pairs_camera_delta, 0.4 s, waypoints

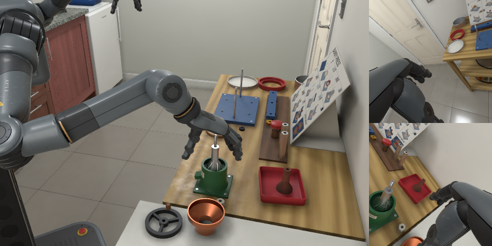R 65 73 878, 2 86 51, 98 -11 15, 96, tips 17 -16 121, 29 107 123, 6 109 123, -18 108 120. L -251 -488 1503, 1 87 50, -88 24 -40, 96, tips 17 13 122, 29 -106 123, 6 -107 125, -18 -107 121. Camera 705, -1 -87 -50

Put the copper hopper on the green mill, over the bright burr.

R: position x=-9 y=+85 z=-17 rotation rx=-0.2 ry=+0.0 rz=+0.2 thumb thumb_x=+0 thumb_y=-2 thumb_z=-1 index index_x=+0 index_y=+3 index_z=-2 middle middle_x=+0 middle_y=+2 middle_z=-1 ring ring_x=+0 ring_y=+3 ring_z=-1 | L: position x=+1 y=+0 z=+0
